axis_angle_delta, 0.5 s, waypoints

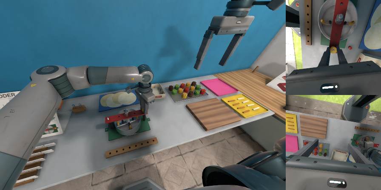R 442 -428 418, 0 0 -100, 0 100 0, 128. L 506 -141 122, 0 0 -100, 95 30 0, 27. Base. Camera 135 -26 599, 72 -21 -67, -28 -96 0

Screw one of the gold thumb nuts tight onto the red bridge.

right position: 0.0 0.0 0.0
left position: -0.1 0.1 0.0; rotation: 0.44 0.45 -0.78 0.1; gripper: 4.0
base: 0.0 0.0 0.0
